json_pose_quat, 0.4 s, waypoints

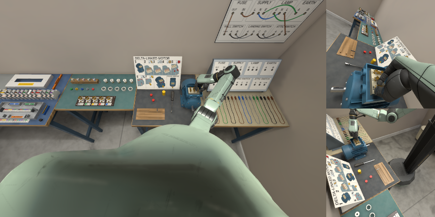R 707 -66 204, 1 5 -100, 21 98 5, 0, tips 20 44 148, 22 68 150, 8 54 76, -14 52 67. Base. Camera 92 20 914, 46 15 -88, 31 -95 0
{"arm": {"position": [0.707, -0.066, 0.204], "rotation": [0.005, 0.107, 0.994, 0.025], "gripper": 0.000, "thumb": [0.020, 0.044, 0.148], "index": [0.022, 0.068, 0.150], "middle": [0.008, 0.054, 0.076], "ring": [-0.014, 0.052, 0.067]}, "base": [0.000, 0.000, 0.000]}

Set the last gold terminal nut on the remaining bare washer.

{"arm": {"gripper": 0.005, "thumb": [0.020, 0.039, 0.148], "index": [0.021, 0.073, 0.150], "ring": [-0.014, 0.052, 0.068]}}
